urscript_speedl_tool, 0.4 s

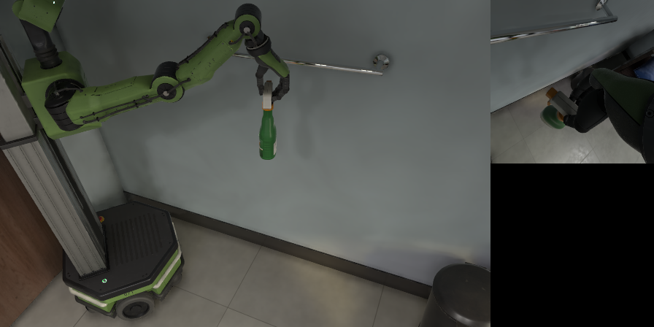R -3 623 1031, -33 94 0, 94 33 6, 20, tips 16 33 123, 22 69 125, 5 66 125, -12 63 121. Camera 1684, -7 65 76, 99 11 0

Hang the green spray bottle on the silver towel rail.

speedl(in_tool([0.094, -0.010, -0.121, -0.46, 0.49, 0.59]), a=5)
rq_move(244)
set_thumb([0.000, 0.000, 0.000])
set_index([0.000, 0.000, 0.000])
set_middle([0.000, 0.000, 0.000])
set_ring([0.000, 0.000, 0.000])
